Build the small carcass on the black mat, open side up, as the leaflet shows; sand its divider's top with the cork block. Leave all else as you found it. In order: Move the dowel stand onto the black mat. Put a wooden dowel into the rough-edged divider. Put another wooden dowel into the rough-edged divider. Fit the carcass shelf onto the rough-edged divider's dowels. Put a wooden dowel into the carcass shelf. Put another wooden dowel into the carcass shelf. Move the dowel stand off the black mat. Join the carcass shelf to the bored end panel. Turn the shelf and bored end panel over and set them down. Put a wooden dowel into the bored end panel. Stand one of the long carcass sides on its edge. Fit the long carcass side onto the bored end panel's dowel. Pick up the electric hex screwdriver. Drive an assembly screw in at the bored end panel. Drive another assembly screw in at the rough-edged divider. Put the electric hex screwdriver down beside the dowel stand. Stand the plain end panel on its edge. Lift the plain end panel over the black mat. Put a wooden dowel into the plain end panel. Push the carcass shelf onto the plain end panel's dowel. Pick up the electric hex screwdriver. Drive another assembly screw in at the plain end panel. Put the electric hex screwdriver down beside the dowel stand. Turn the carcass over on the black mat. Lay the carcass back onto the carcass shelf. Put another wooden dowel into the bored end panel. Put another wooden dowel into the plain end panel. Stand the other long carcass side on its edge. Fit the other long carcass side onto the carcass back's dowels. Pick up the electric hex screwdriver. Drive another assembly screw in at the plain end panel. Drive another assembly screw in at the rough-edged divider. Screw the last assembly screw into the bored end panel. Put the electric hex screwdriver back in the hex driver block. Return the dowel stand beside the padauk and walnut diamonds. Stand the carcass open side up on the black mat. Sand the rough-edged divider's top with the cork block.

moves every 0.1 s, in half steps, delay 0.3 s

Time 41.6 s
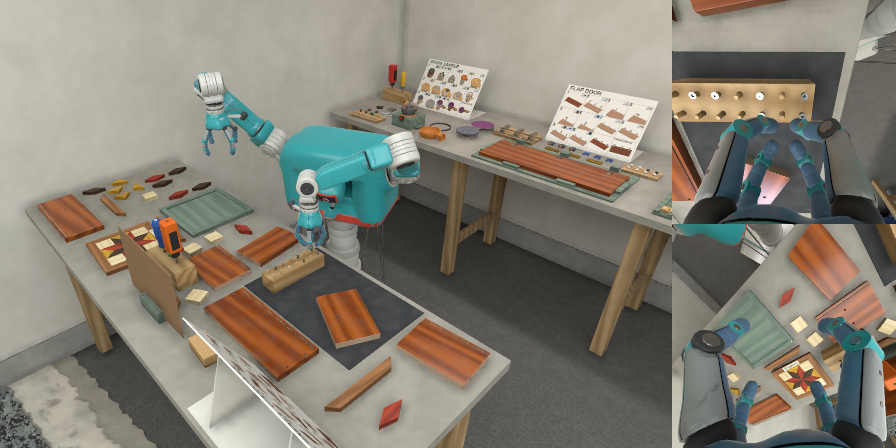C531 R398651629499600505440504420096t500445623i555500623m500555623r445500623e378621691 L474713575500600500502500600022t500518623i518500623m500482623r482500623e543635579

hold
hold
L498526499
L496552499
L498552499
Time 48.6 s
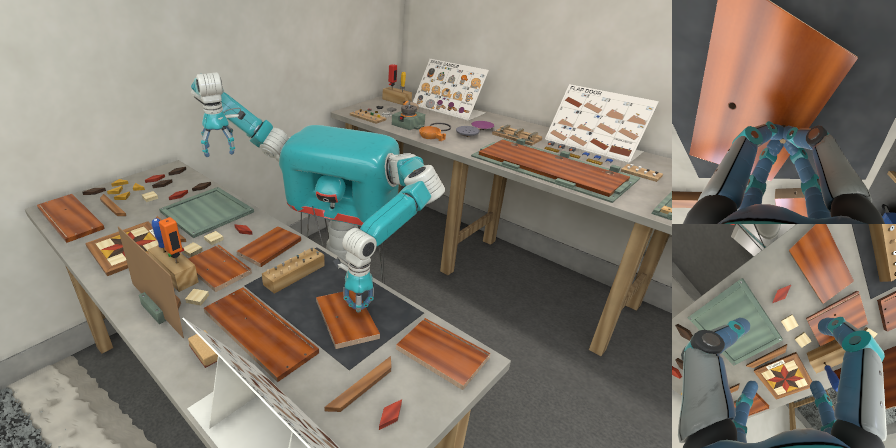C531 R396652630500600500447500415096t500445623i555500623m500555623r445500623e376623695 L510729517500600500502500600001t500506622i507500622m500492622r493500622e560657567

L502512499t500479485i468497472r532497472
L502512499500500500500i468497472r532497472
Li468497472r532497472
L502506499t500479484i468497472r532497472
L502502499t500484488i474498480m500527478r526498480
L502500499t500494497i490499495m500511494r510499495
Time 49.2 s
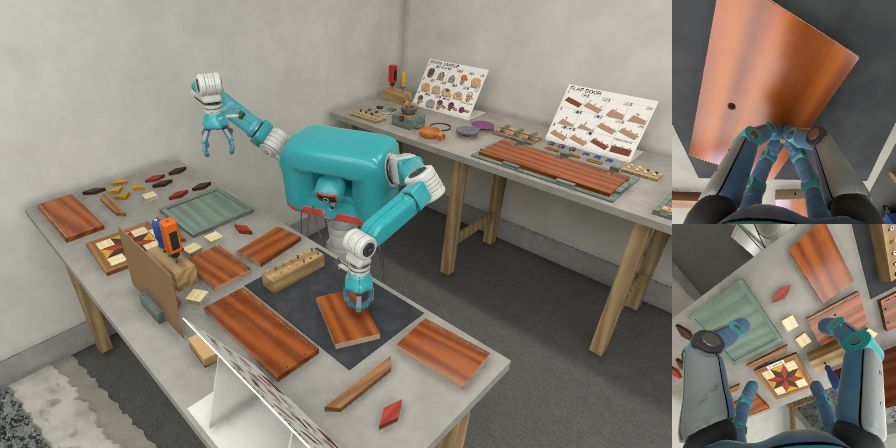C531 R396652630500600500447499415096t500445623i555500623m500555623r445500623e376623695 L510730517500600499502501600001t500506622i507500622m500492622r493500622e560657567

Lt500501500i501500500m500499500r499500500
Lt500502500i502500500m500498500r498500500
Lt500503499i503500499m500497499r497500499
Lt500503499i503500499m500497499r497500499
Lm500497500r497500500
Lm500499500
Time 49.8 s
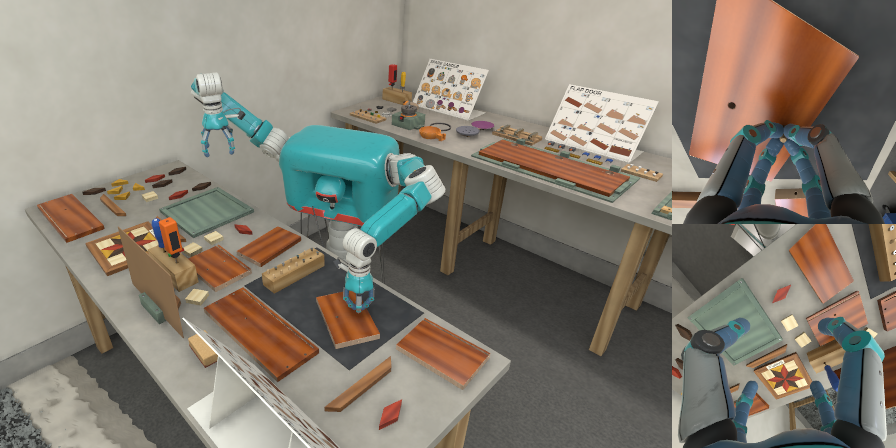C531 R396652630500600500447500415096t500445623i555500623m500555623r445500623e376623695 L511730516500600499502501600006t500510623i510500623m500489622r490500623e560658567

L499496502t500501501m500499501
L499486502t500502501i501500501r498500501
L499476502i502500501m500499501
L500474500
L501476498t500496500i497500500m500503500r503500500
L501484496i496500500m500504500r505500500
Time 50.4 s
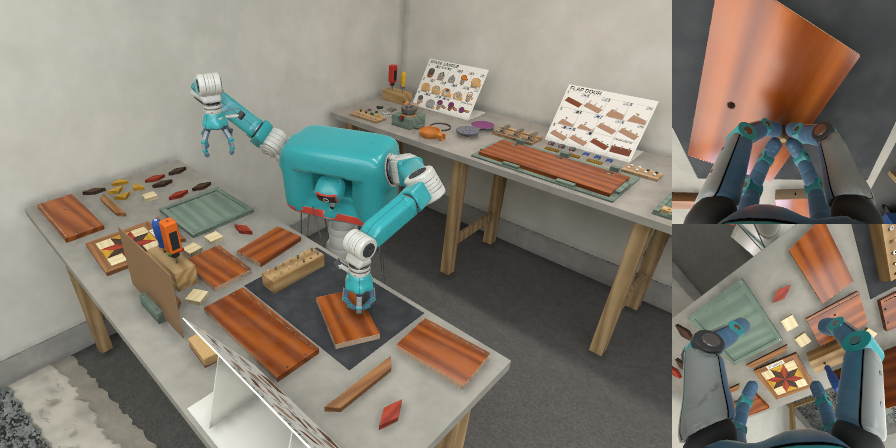C531 R396652630500600500447500415096t500445623i555500623m500555623r445500623e376623695 L511729516500600499502501600012t500513623i513500623m500487623r487500623e560657567

L502494494t500496500i495500500m500505500
Lt500496500i495500500m500505500r505500500
L500500500t500496500i495500500m500505500r505500500
L499502502t500495500i495500500m500505500r505500500
L499506502t500495500i494500500m500506500r506500500
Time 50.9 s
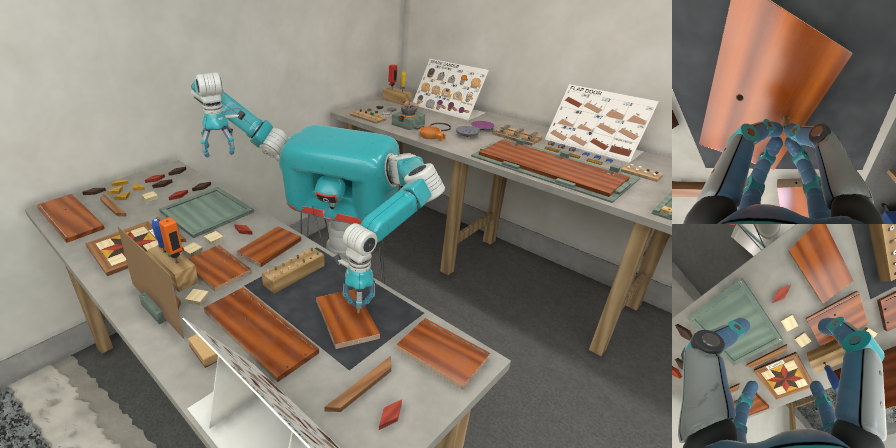C531 R396652630500600500447500415096t500445623i555500623m500555623r445500623e376623695 L511725515500600499502501600005t500509623i510500623m500490623r490500623e560656567

L501506502t500496498i493500497m500507497r507500497
L501504502t500494497i491500495m500509495r509500495
L501512502t500485491i478500485m500522486r523500485
L501518504t500476483i467500473m500532473r534500472
L501524502t500473479i463500466m500537466r538500465
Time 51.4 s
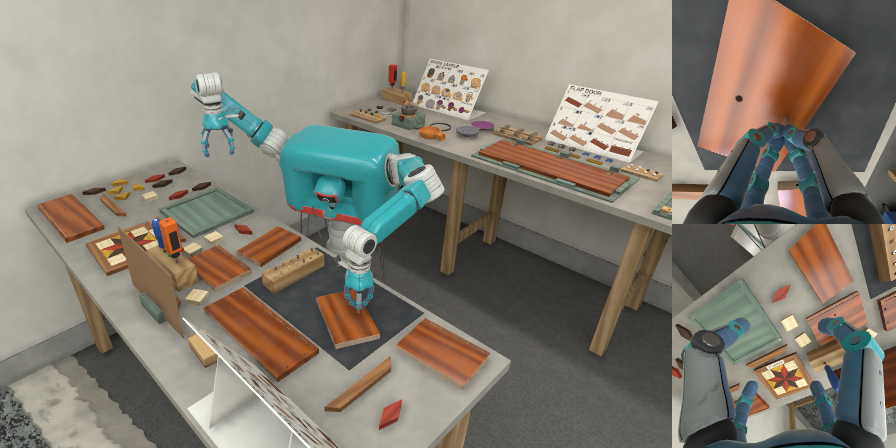C531 R396652630500600500447500415096t500445623i555500623m500555623r445500623e376623695 L510726515500600499502501600000t500506624i508500625m500493625r493500625e560657567

L502526501m500535467r537500466
L502524501t500479485i468500474m500531474r533500473
Lt500483489i473500480m500526481r528500480
Lt500487492i478500486m500521486r522500485
Lt500491495i484500491m500515491r516500490
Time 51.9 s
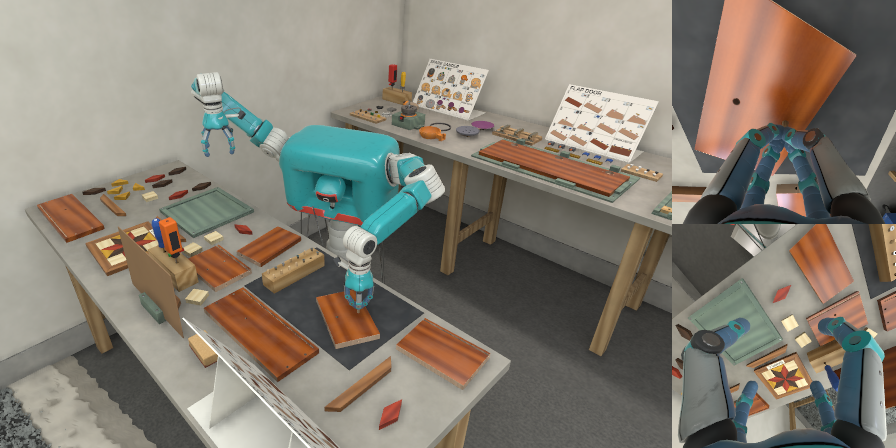C531 R396652630500600500447499415096t500445623i555500623m500555623r445500623e376623695 L510728516499600499502501600000t500504622i506500624m500495623r494500624e560657567

Lt500494497i488500494m500511494r512500493
Lm500511494
L502522501r513500493
L502528501
L502532501
hold
L501530498
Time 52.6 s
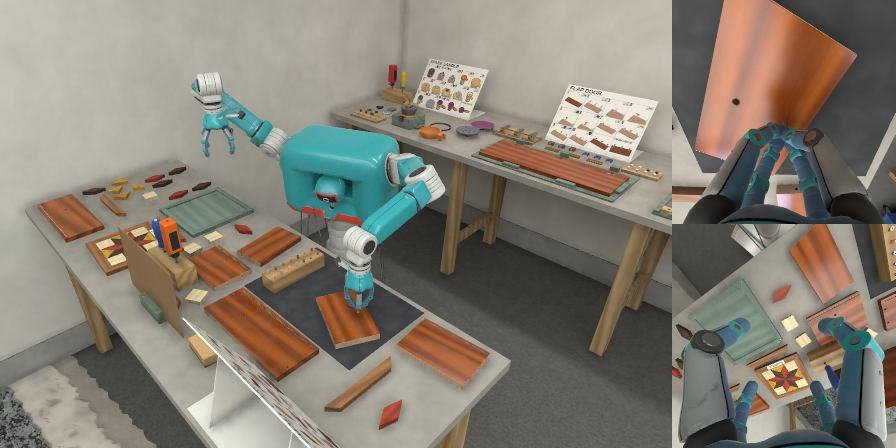C531 R396652630500600500447499415096t500445623i555500623m500555623r445500623e376623695 L510728516499600499502501600000t500504622i507500625m500494624r493500625e560658567

Lt500494498
Li487500493
hold
Lt500493497i485500492m500513493r515500492
L500524500m500513492r515500491
L496488509500500500500t500498498i491500494m500508495r509500494e499482504
L486454523t500507500i502500497m500497498r498500497
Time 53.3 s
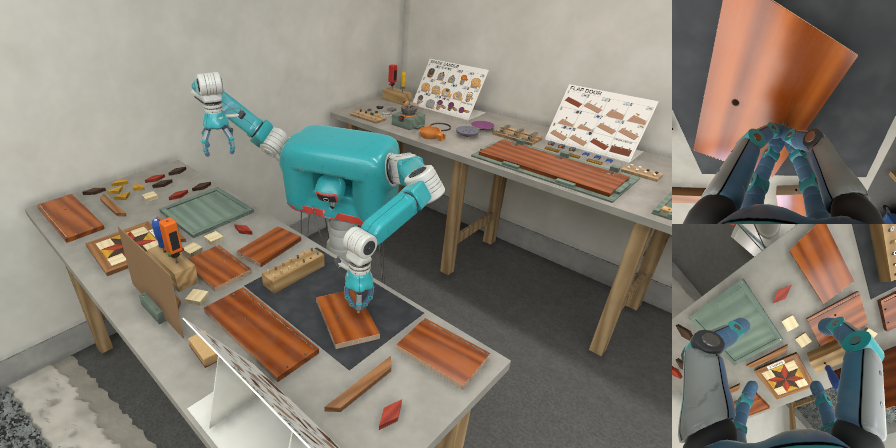C531 R397652631500600499447499415096t500445623i555500623m500555623r445500623e376623695 L510728516499600499502501600000t500504622i507500625m500494624r493500625e560658567

L463444554498500501500t500512500i510500498m500489499r490500498
L446464589t500512500i510500499m500489499r490500499
L437482599
L436486597m500495501e478464515
L435484601502502501500e465464516
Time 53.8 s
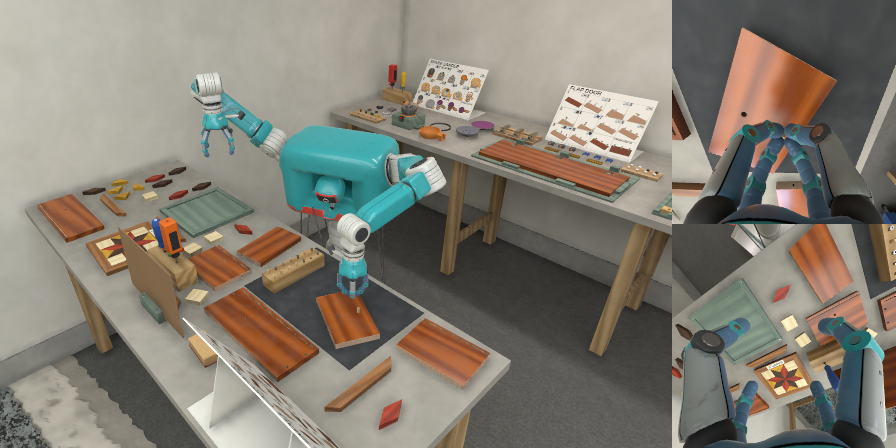C531 R397652630500600500448500415096t500445623i555500623m500555623r445500623e376623695 L503720528499600498503502600014t500515623i514500623m500487623r486500622e561649570

L436484601
L436486601
L435486599
L435486601502500499500
L437486597e440476524
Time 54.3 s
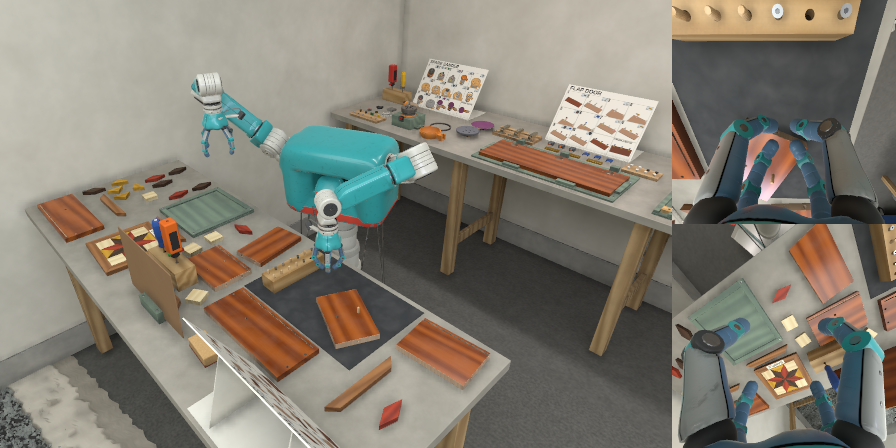C531 R396652630500600500447500415096t500445623i555500623m500555623r445500623e376623695 L485717555499600498503502600022t500518623i518500623m500482623r482500623e552640574

L445486583
L459490564
L479494534
L495496511
hold
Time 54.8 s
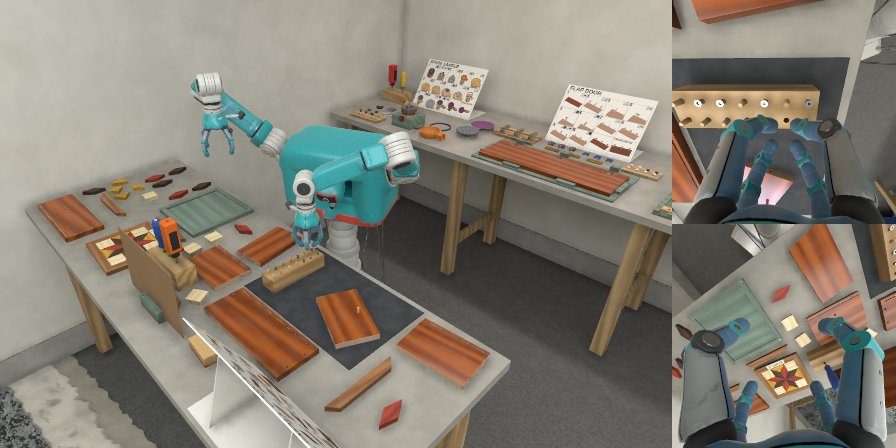C531 R396652630500600500447500415096t500445623i555500623m500555623r445500623e376623695 L469714578500600499503501600023t500518623i518500623m500482623r482500623e538635580

hold
L503522505
L506546510
L506548510500502500500
L503534505
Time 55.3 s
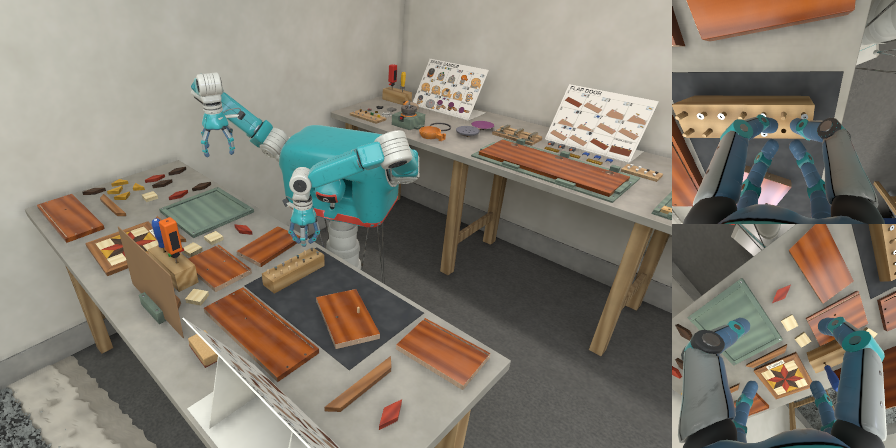C531 R396652630500600500447500415096t500445623i555500623m500555623r445500623e376623695 L469716580500600500503500600023t500518623i518500623m500482623r482500623e537636580

L501518502
hold
hold
Lt500496500i496500500m500505500r504500500
Li495500500m500506500r505500500
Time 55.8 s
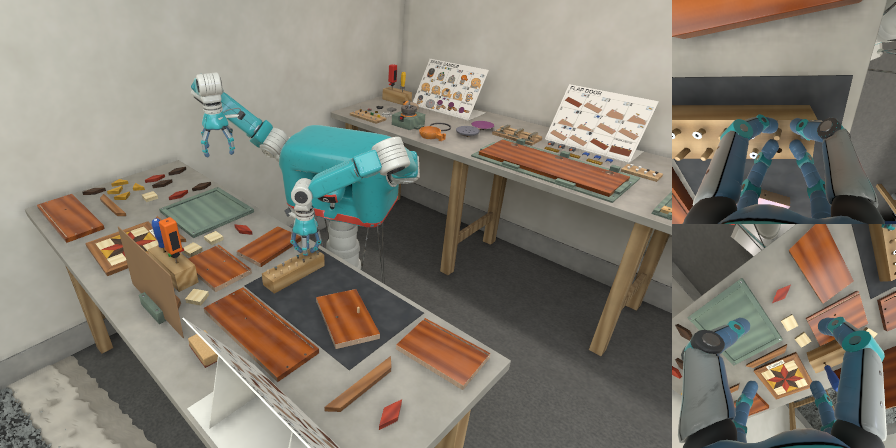C531 R396652630500600500447500415096t500445623i555500623m500555623r445500623e376623695 L469724581500600500504500600023t500518623i518500623m500482623r482500623e536639578

Lt500495500i495500500r505500500
Lt500495500i495500500m500506499r505500500
Lt500496500i495500500m500506499r505500500
Lt500495500i499500500m500502500r505500500
Lt500495500m500500499r506500499
Lt500495500m500500499r506500500
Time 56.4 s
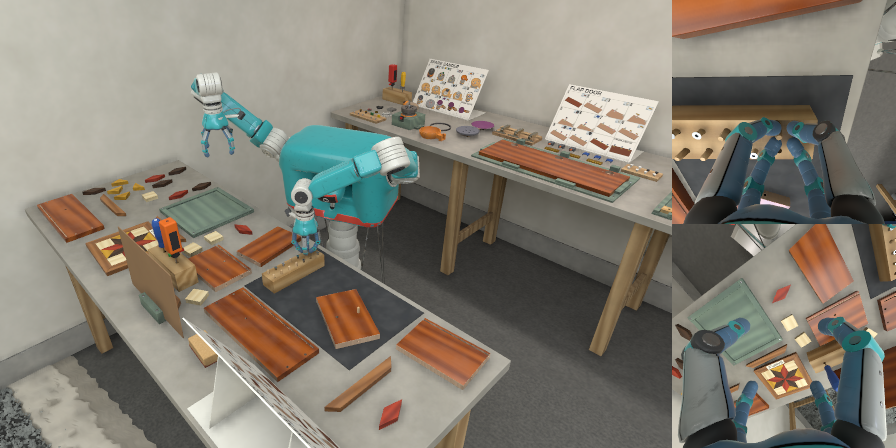C531 R396652630500600500447500415096t500445623i555500623m500555623r445500623e376623695 L469724581500600500504500600010t500512623i513500624m500488624r487500623e536639578

Lt500495500r506500500
Lt500497499i497500499m500502499r503500499
Lt500497497i493500497m500507497r506500496
Lt500497497
Lt500496498i492500497m500507497r507500496
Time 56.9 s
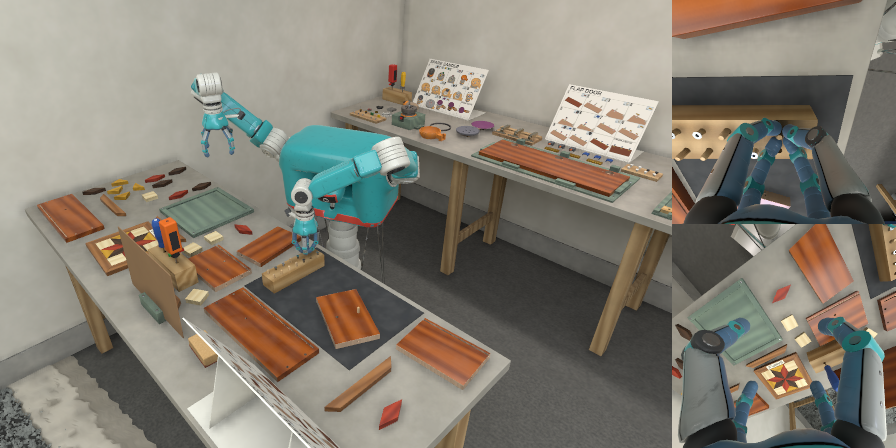C531 R396652630500600500447500415096t500445623i555500623m500555623r445500623e376623695 L469724581500600500504500600006t500507624i513500624m500488623r493500625e536639578

Lr506500497
Lt500488493i482500490m500517490r517500489
Lt500480486i471500479m500528480r528500478
Lt500475480i465500469m500535470r534500468
Li466500470m500534471
